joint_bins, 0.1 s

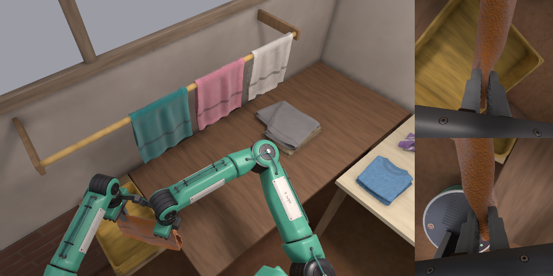R joints 114 19 -89 104 111 -91 52, 482 16 249, 6 4 -100, 57 -82 0, 11. L joints 108 26 -90 81 108 -100 -90, 633 114 249, -6 -3 -100, -56 83 0, 8. Torso joints 464. Base. Camera 34 140 1258, 53 -37 -76, -61 -79 -4

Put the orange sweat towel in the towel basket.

128 127 128 127 128 128 128 18 128 128 128 128 128 128 128 9 128 130 134 126
